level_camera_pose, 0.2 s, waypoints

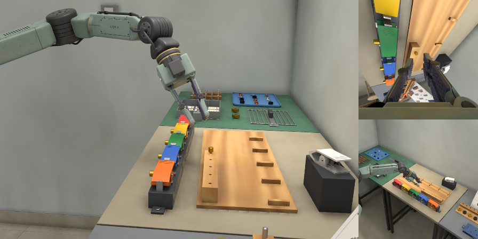R 47 225 933, 44 80 -40, 90 -40 19, 24. Base. Camera 350, 0 25 97, 100 -1 0
R512556483544580460590460519024 B500500500

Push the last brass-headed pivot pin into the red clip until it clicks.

R515558479537586464590476537024
